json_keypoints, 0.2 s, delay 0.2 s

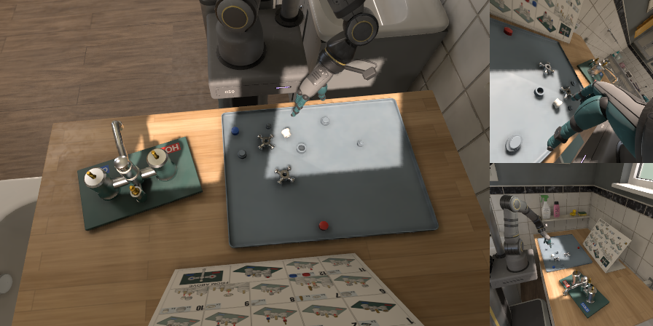R 298 156 936, 0 0 -100, 44 -90 0, 55, tips 12 -8 103, 13 82 106, 5 37 63. Base. Camera 747 -16 1600, -42 0 -91, 7 100 -3
{"arm": {"points": [298.2, 155.7, 1056.4, 281.4, 189.5, 936.4, 314.7, 122.1, 936.3], "thumb": [12.5, -8.3, 103.5], "index": [12.5, 82.1, 105.9], "middle": [5.3, 36.7, 62.6]}, "base": [0.0, 0.0, 0.000]}

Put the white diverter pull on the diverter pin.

{"arm": {"points": [326.6, 112.6, 1016.1, 318.9, 139.0, 896.1, 333.8, 86.2, 896.1], "thumb": [12.5, 5.9, 104.7], "index": [12.6, 65.8, 105.4], "middle": [5.2, 36.4, 62.8]}, "base": [-0.1, 0.0, 0.000]}
